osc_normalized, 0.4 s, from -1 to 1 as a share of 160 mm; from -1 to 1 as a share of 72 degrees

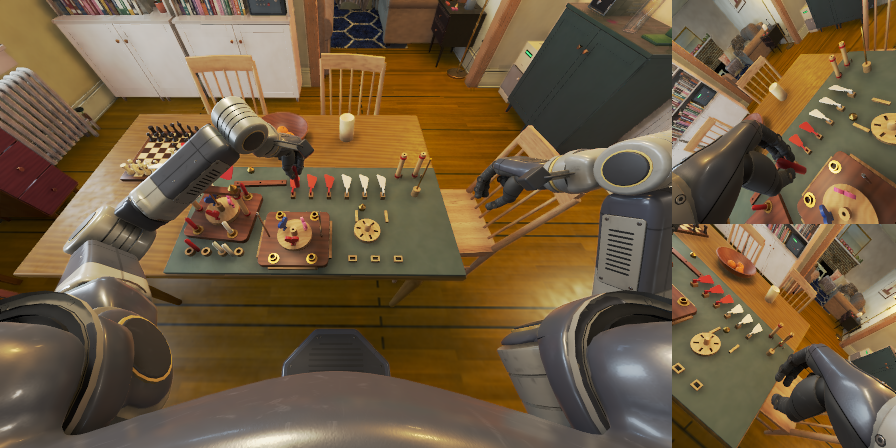R 414 -338 318, 0 0 -100, 99 17 0, 17, tips 15 31 125, 24 63 125, 6 63 125, -10 40 66, -21 39 60. L 540 111 275, 1 3 -100, -94 33 0, 5, tips 15 -34 124, 24 -54 125, 7 -54 126, -10 -43 56, -22 -42 51. Base. Head 0 58. Camera 102 -1 713, 53 0 -85, 0 -100 0

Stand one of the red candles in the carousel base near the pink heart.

[0.000, -0.005, -0.001, 0.000, 0.000, 0.000, 0.65, 0.000, 0.000, 0.000, 0.000, 0.000, 0.000, 0.000, 0.000, 0.000, 0.000, 0.000, 0.000, 0.000, 0.000, 0.000, 0.085, -0.188, -0.488, 0.005, -0.005, 0.062, 1.00, 0.000, 0.000, 0.000, 0.000, 0.000, 0.000, 0.000, 0.000, 0.000, 0.000, 0.000, 0.000, 0.000, 0.000, 0.000, 0.000, 0.000, 0.000, 0.000, 0.000]
